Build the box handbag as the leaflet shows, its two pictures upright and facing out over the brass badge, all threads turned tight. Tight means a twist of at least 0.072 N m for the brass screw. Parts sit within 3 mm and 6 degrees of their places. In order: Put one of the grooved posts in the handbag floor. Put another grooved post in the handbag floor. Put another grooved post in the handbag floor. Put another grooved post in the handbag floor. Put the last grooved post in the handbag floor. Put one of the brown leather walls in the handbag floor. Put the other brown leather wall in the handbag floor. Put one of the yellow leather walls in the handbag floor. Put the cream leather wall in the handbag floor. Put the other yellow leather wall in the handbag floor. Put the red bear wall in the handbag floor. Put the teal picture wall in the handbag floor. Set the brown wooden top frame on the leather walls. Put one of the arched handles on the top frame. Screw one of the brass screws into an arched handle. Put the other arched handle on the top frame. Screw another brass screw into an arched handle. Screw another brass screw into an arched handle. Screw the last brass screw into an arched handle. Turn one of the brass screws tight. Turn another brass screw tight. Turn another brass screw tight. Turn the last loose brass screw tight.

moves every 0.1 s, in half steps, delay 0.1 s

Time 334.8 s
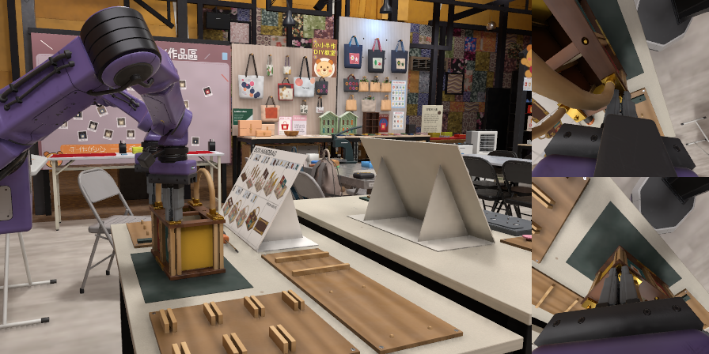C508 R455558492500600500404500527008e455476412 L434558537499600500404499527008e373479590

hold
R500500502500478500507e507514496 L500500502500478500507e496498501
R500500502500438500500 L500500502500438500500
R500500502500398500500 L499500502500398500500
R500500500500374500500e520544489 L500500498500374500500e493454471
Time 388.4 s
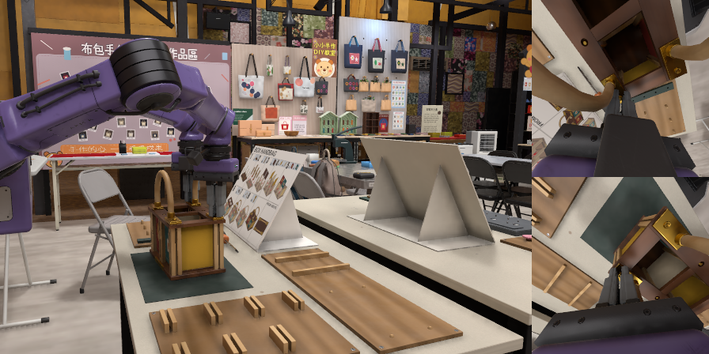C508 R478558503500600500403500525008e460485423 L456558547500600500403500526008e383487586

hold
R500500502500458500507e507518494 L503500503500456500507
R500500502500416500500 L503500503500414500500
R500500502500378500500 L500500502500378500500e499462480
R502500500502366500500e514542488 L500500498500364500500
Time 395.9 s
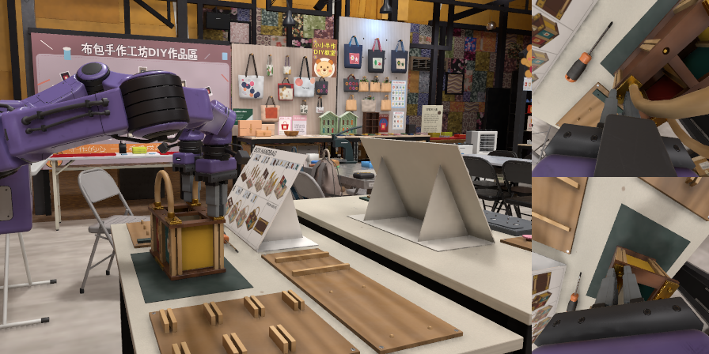C508 R478558503499600501456500410015e464497420 L456558548500600500456500410015e383475578

R500500502500594500500e495476503 L500500500500594500500
R499500502500626500500 L500500500500626500500
R498500500500636500500e491464506 L500500500500636500500e500548535
R498500500498638500500 L500500500500638500497
R500500500498638500497e488462509 L500500500500638500500
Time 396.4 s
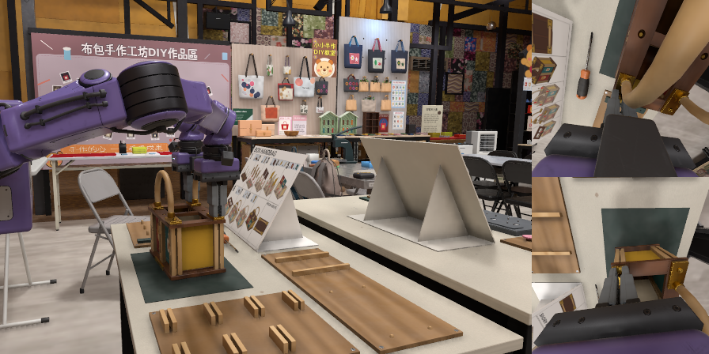C508 R478558503500600500407500464008e463491421 L456558548500600500407500464008e383482583

R500498502500632500500 L500500500500632500500
R500498502500598500500 L500500500500596500500
L500500500500556500500
hold
hold
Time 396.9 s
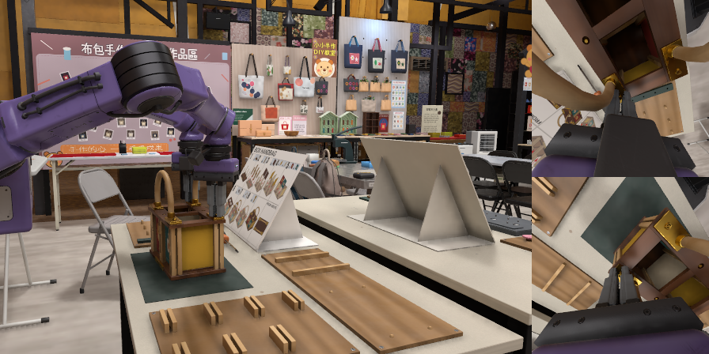C508 R478558503500600500403500525008e461486422 L456558548500600500403500525008e383487586

hold
hold
R500498502500458500507 L500500500500458500507e499492496
R500498502500414500500 L500500500498416500500
R500500502500378500500e514540490 L500500500498378500500
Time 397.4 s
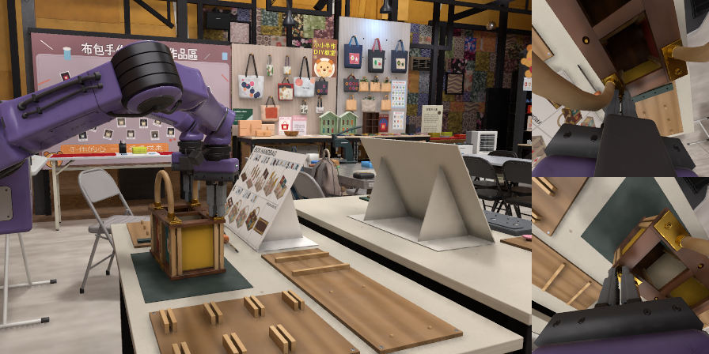C508 R478558503500600500400500510015e461487422 L456558548500600500400500509015e383486586

R500502500502366500500 L500500500500366500500e498458476
R501500498502362500500 L500500500500362500500
R502500500502362500500 L500500500500362500500
R500500500500362500500e509540496 L500500500500362500500e500456467
R500500502500376500500 L500500502500376500500
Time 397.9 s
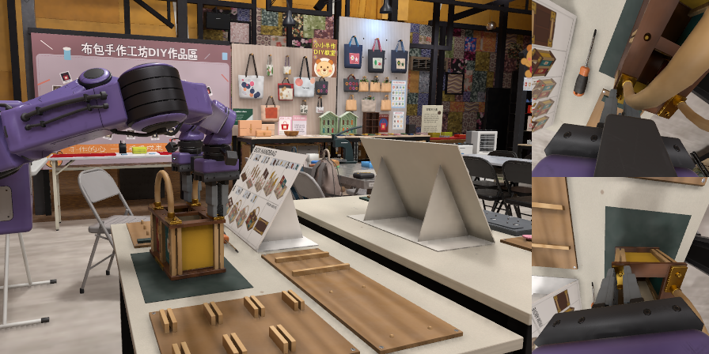C508 R478558503500600501433500426015e464495420 L456558548500600500433500426015e383477580

R500500500500450500500 L500500500500450500500
R500500500500536500492e498492500 L500500500500536500492
R500500500500608500500 L500500500500608500500
R498500500500640500500e491464506 L499500502500640500500e499550539
R500500502500650500500 L500500500500650500500
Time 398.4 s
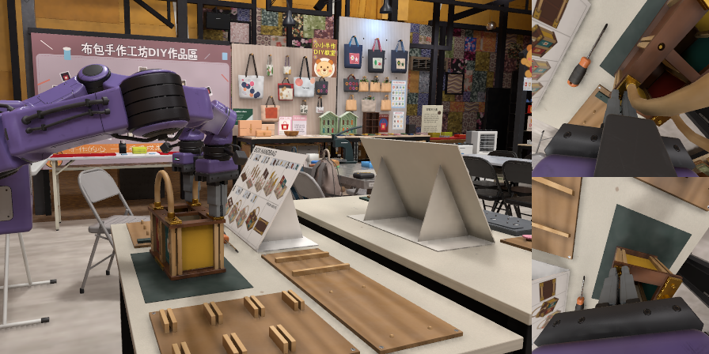C508 R478558503500600501423500436008e463494420 L456558548500600500423500437008e383479581

R500500502498652500500e488458509 L500500500500652500500
R500500502498654500497 L500500500500652500497
R500500502498638500505 L500500502500638500505e500550527
R500500502500560500500 L500500502500560500500
R500498502502470500510e503512495 L502500501498470500510
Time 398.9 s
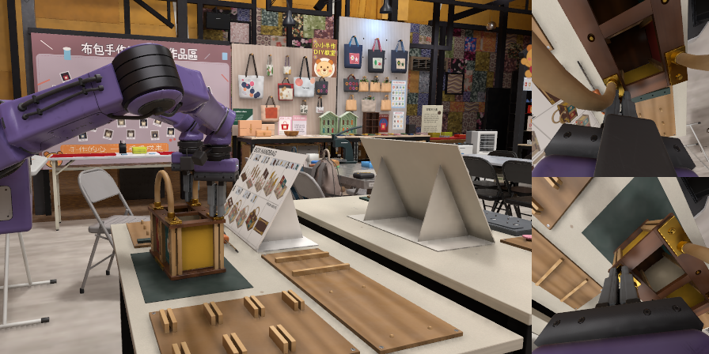C508 R478558503500600500403500525008e461486423 L456558547500600500403500525008e383488587

R500498502502396500507 L502500501500396500507
R502500500500362500500e516546488 L500500500500360500500e498456476
R501500498500350500500 L500500498500350500500
R500500500500348500500e515548492 L498500500500348500500
R500500500502348500500 L500500500500348500500
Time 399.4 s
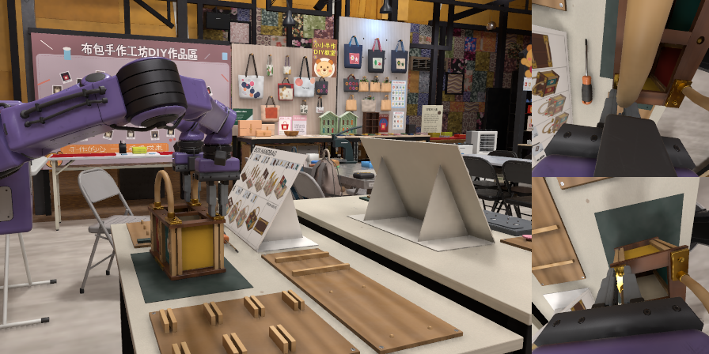C508 R478558503499600500417500445015e463493421 L456558548500600500417500445015e383480582

R500502500502362500500 L500500502500362500500e498456466
R502500500500440498500 L500500500500440500500
R500500500500530500492e498494500 L500500500500530500492
R500500502500606500500 L500500500500604500500
R499500502500640500500e491464504 L499500502500638500500e499548539
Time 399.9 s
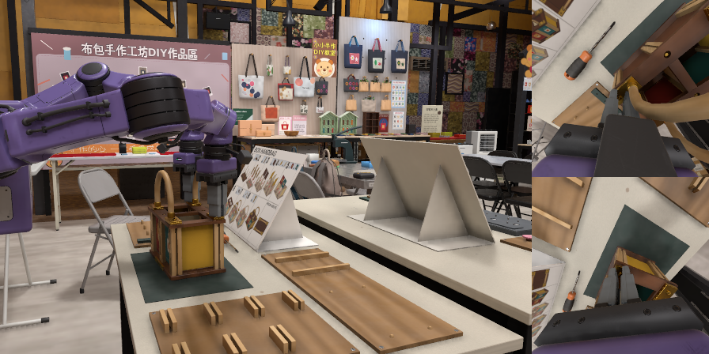C508 R478558503500600500437500422008e464496420 L456558548500600500437500422008e383477580

R499500502500650500500 L500500500500650500500
R499500502498652500500e488458509 L500500500500654500500
R500500502500654500497 L500500502500654500497
R500500502500638500505 L500500502500638500500e500550527
R500500502500562500500 L502500501498560500500
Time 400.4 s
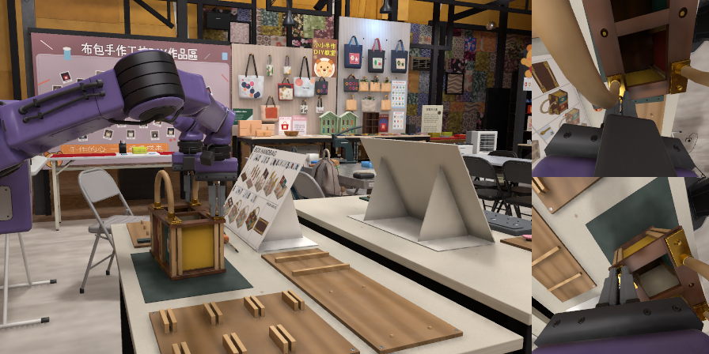C508 R478558503500600500401500513008e461487422 L456558547500600501401500514008e383487586

R500500502500470500510e503512497 L502500501498468499507
R500500502500396500507 L502500501500394498500
R502500500500362500500e516548488 L502500501500360500500
R501500498502350500500 L500500498500350500500e499450469
R501500498502348500500 L500500498498348500500
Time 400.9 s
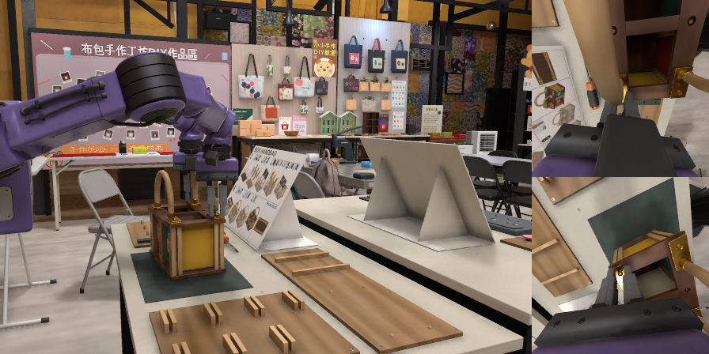C508 R478558503500600500407500463015e463492421 L456558548500600500407500463015e383482583

R500500500500348500500 L500500500500348500500
R500500500500364498500e509536496 L500500500498362500500e500456465
R500500500500440500500 L500500500500440500500
R500500500500530500492 L500500500500530500492
R500500500500604500500e493472504 L500500500500604500500e499538531
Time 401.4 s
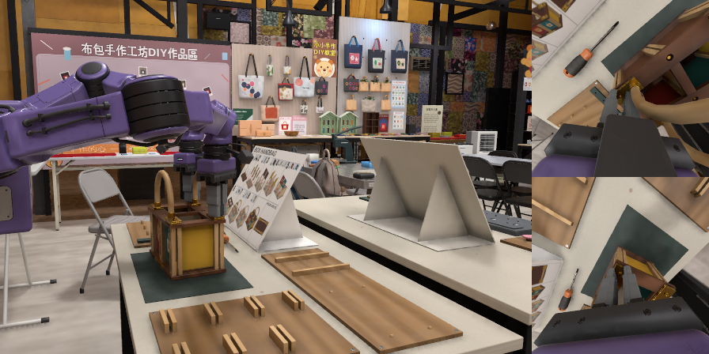C508 R478558503500600500450500413008e464497420 L456558547500600500450500413013e383476579

R498500500500640500500 L499500502500640500500
R500500500500650500500e489460507 L499500502500650500500
R500500502500652500497 L500500502500654500500e500554535
R500500502498652500500 L500500502500652500497
R500500502498638500500e486460512 L500500502500638500500
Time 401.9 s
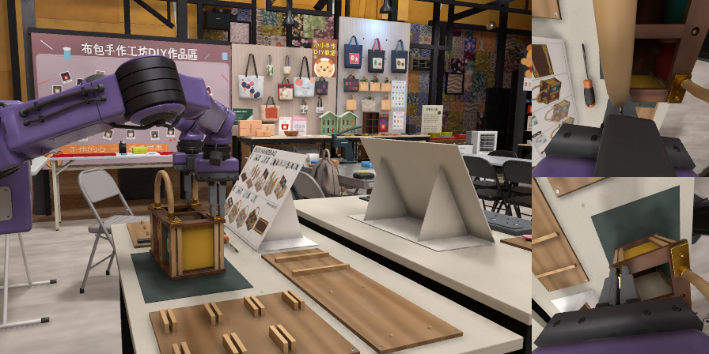C508 R478558503500600500400500494008e462489422 L456558547500600500400500494008e383485585

R500500502500560500500 L502500501500560498500
R500500502500470500507 L502500501500470498507e497490497
R500500502502396500500 L502500501500394498500
R502500500500362500500e514544488 L500500500500360500500e499458478
R501500498500350500500 L500500498500350500500
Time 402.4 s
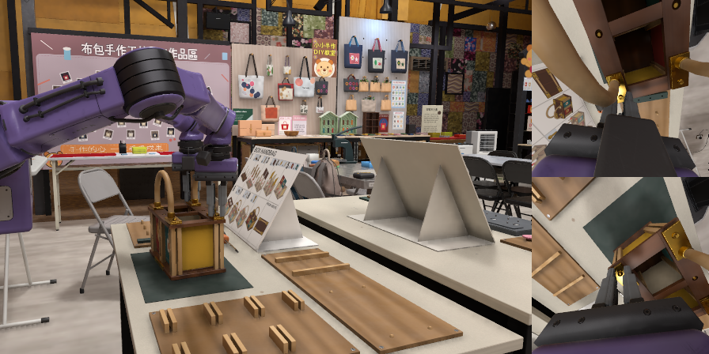C508 R478558503500600500401500483015e462490422 L456558548501600500401500483015e383484585

R501500498500348500500e514550488 L500500500500348500500
R500500500500348500500 L500500500500348500500
R500500500502362500500 L500500500498362500500e500458465
R500500500502440500500 L500500500498440500500
R500500500500530500492e498492499 L500500500500530500492
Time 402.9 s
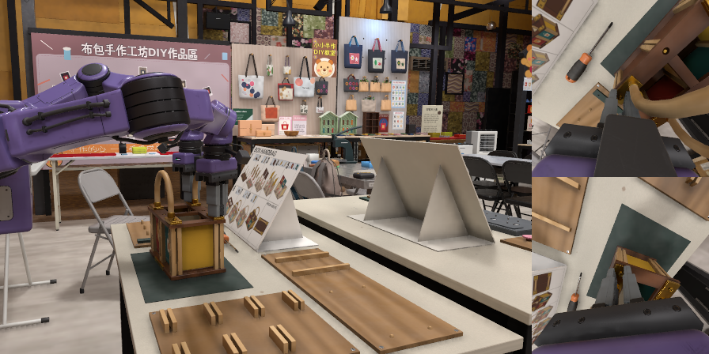C508 R478558503499600500455500411015e464498420 L456558548500600500455500411015e383475578

R500500500500604500500 L500500500500604500500
R500500500498638500500e491462506 L500500502502640500500e502548534
R500500500500650500500 L500500500500650500500
R500500500498654500497e488458509 L500500502500652500500e502556534
R500500502500654500505 L500500502500652500500
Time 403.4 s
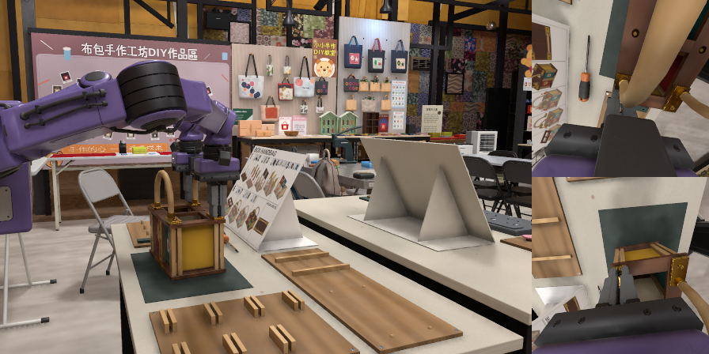C508 R478558503500600501404500473008e462491421 L456558547500600500404500473008e383483584

R500500502498638500500 L500500502500638500500
R500498502500560500500e493482506 L502500501500560498500e501522512
R500498500500470500510 L502500501500470498507
R502498500502396500507e512536489 L502500501500396500500e499470486
R502500500500362500500 L502500500500360500500
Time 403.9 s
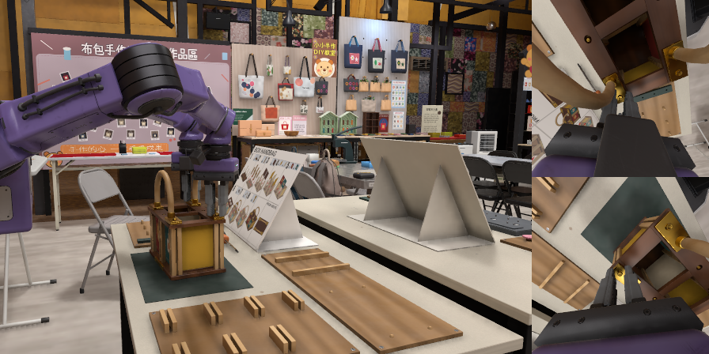C508 R478558503500600500400500503015e461488422 L456558548500600500400500503015e383486586

R501502498500350500500e514548490 L500500498500350500500e499452471
R500500500500348500500 L500500500500348500500
R500500500500348500500e512548491 L498500500500348500500
R500500500502362500500 L500500500498362500500
R500500500502436500500 L500500500500436500500e501482485
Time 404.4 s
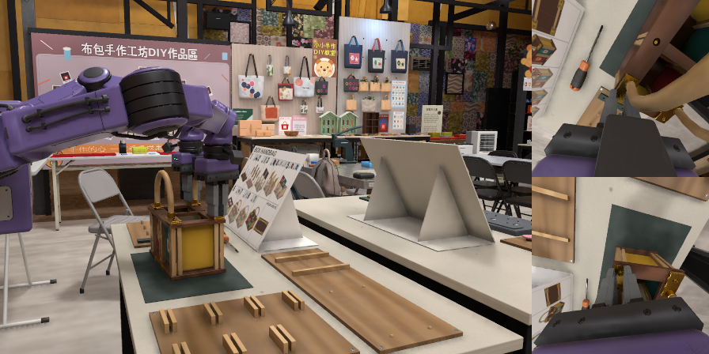C508 R478558503499600500445500416015e464497420 L456558548500600500445500416015e383476579

R500502498500522500485 L500500500500522500485
R500500500500592500500e494476501 L500500500500592500500
R500500500498626500500 L500500500500624500500
R500500500500636500500e491464506 L500500502500636500500e500548533
R500500500498640500500 L500500502500638500500
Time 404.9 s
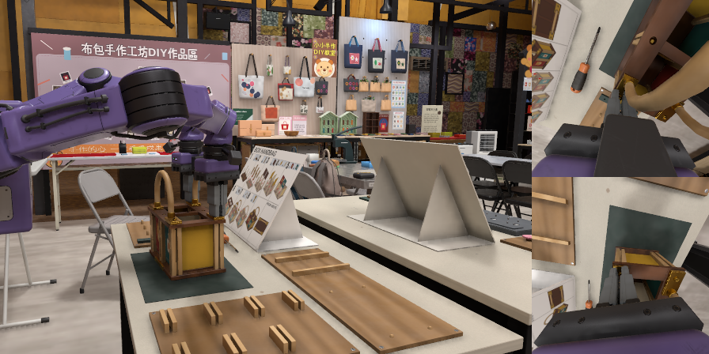C508 R478558503499600500415500447007e463493421 L456558547500600500415500447008e383481582

R500500500500638500500e488460509 L500500502500640500500
R500500502498632500500 L500500502500632500500
R500500502500596500500 L500500502500596500500
R500500502500556500500 L502500501500556498500
hold
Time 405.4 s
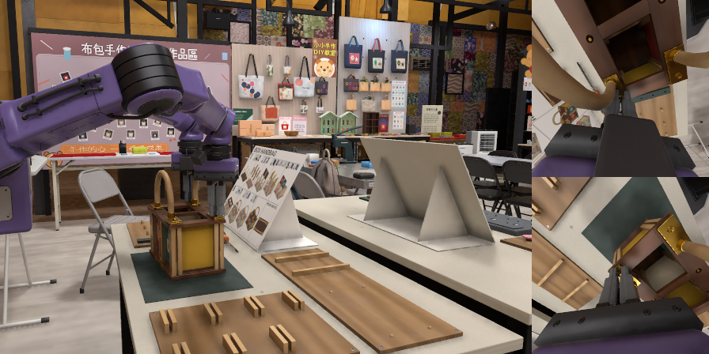C508 R478558503500600500402500522007e461486422 L456558547500600500402500522008e383488586

hold
R500500502500502500500
hold
hold
R500500502500500500510 L502498501502498500510
R500498502500500500508 L502496501502498500507e500504502
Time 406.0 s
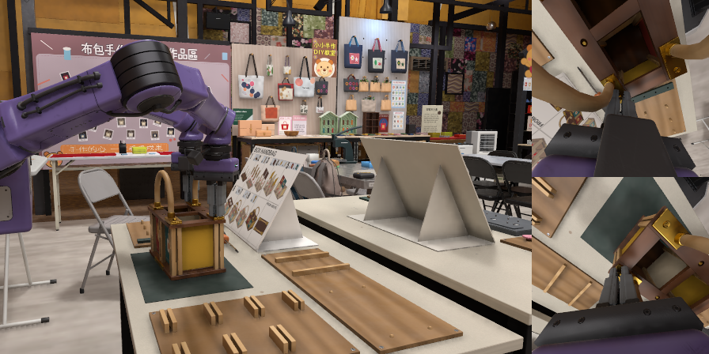C508 R478558503500600500403500525007e461486422 L456558547500600500403500526010e383488587

R502492501e501504498 L500492502
R502486500500494500500 L498486500500492500500
R500486500500460500500 L498486500500460500500
R500490498500420500485 L498490500500420500485
R500496498500386500500e512534491 L500496500500388500500e497462480
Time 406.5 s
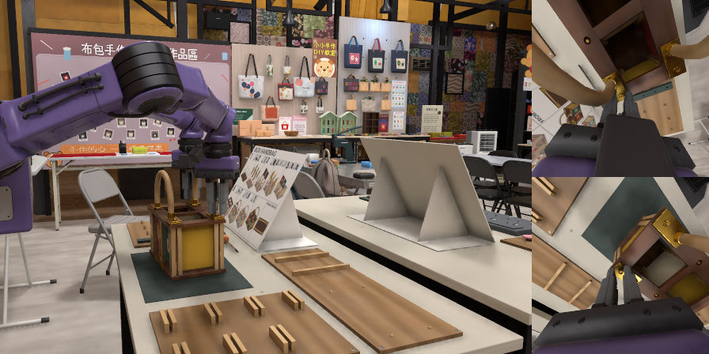C508 R478556503500600500401500516001e461487422 L456556548500600500401500516000e383486586

R500498500500372500500 L500498500498372500500
R500500500500368500500 L500500500498368500500
R500500500502368500500e513542493 L500500500500368500500e497456472
R500500500502368500500 L500500500500368500500
R500502500502374500500 L500500500500374500500
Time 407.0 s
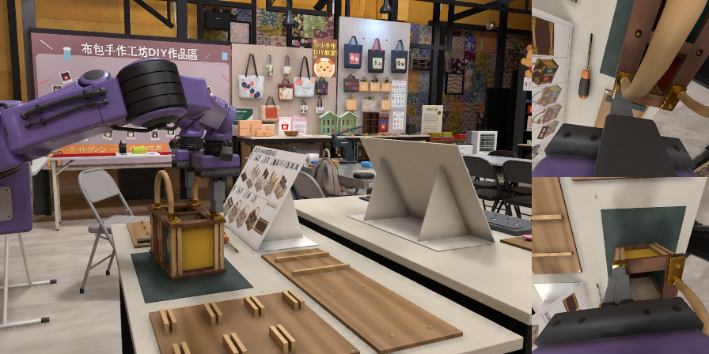C508 R478555503499600500424500435000e463494420 L456556548500600500424500435000e382478581

R500508500500408500500e507534496 L500508500500408500500
R500516500500446498500 L500514500500446500500
R500524500 L500524500
R500526500500502500500 L500526500500502500500
R500524500500546500500 L500526500500546500500e505530519
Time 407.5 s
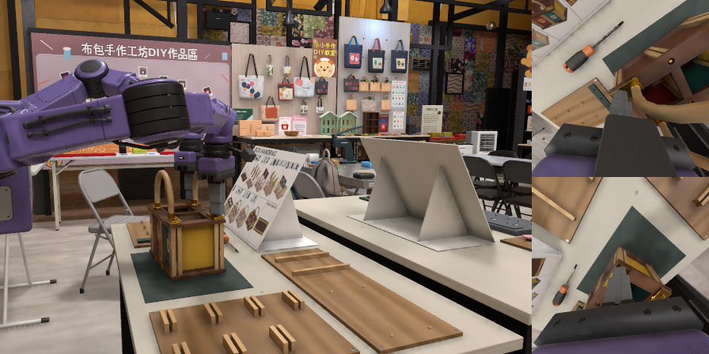C508 R478557503500600500465501406000e464499420 L456557548501600500465500406000e383474577

R500526500499592502500 L500526500500592502500e504544532
R500526500499628504500 L500526502500628502500e504556540
R499526502499646504500 L500526502501646504500e503560538
R500526502499652504500 L501526504500652502500e503560536
R500526502499646504500 L501526506501646504500e504558532
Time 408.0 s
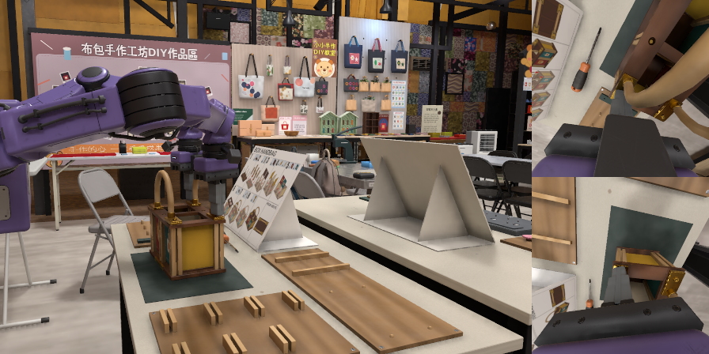C508 R478557503501600501415502448000e463493421 L456557547501600501415502448000e383482583

R500526502499608504500 L501526506499608502500
L504526507499564502500
R501526504497526505500 L504526507
hold
hold
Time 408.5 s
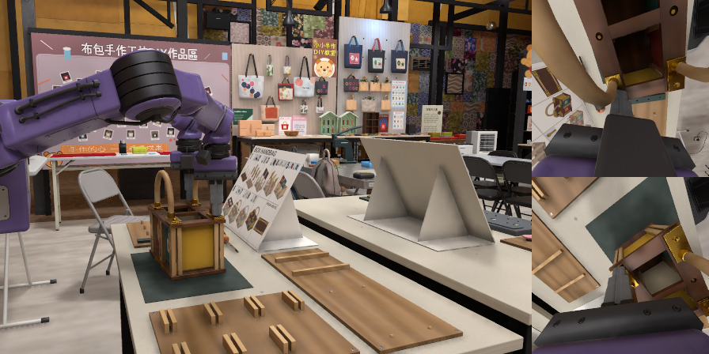C508 R478557502501600501400501502000e462489422 L455557547501600500400501502000e383486586

hold
R501508504499502502500 L504508507
R501492504499494502500 L504494507500494502500
R501490504499456502500 L504490507500456502500
R499490504500410502500e507524494 L504490507500410502500e498466482
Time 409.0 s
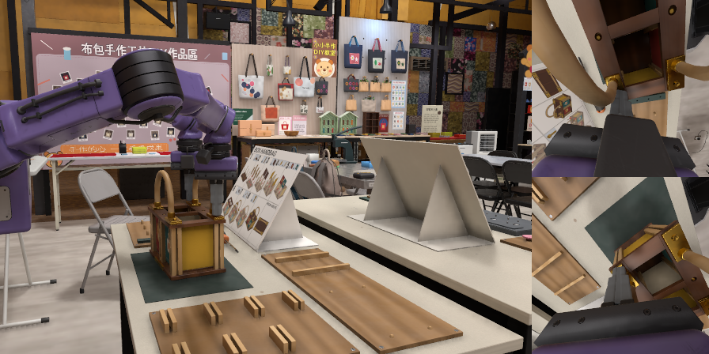C508 R478557503500600500400500498000e462489422 L456557548500600500400500497000e382485586

R498492500500374500500e512538491 L500492502500374500500e498456474
R497496497502358500500e512546491 L498494499500358500500e499454469
R500498498502352500500 L500498498500352500500
R502502500500358500500e511544493 L500502500500358500500
R500510502500394500500 L500510502498394500500
